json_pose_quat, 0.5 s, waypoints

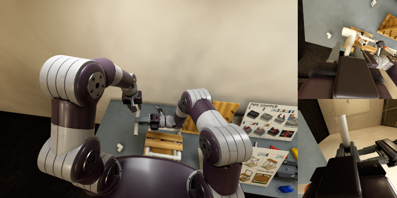R 339 118 377, -10 100 0, 0 0 100, 20. L 402 138 421, 10 -4 -99, 15 -99 6, 44. Base. Camera 18 10 990, 62 8 -78, 13 -99 0
{"right": {"position": [0.339, 0.118, 0.377], "rotation": [0.033, 0.037, -0.708, -0.705], "gripper": 0.020}, "left": {"position": [0.402, 0.138, 0.421], "rotation": [0.025, 0.995, 0.078, 0.050], "gripper": 0.044}, "base": [0.000, 0.000, 0.000]}

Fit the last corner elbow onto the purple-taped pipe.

{"right": {"position": [0.338, 0.118, 0.377], "rotation": [0.031, 0.035, -0.708, -0.704], "gripper": 0.000}, "left": {"position": [0.380, 0.202, 0.416], "rotation": [0.026, 0.965, 0.241, 0.100], "gripper": 0.050}, "base": [0.000, 0.000, 0.001]}
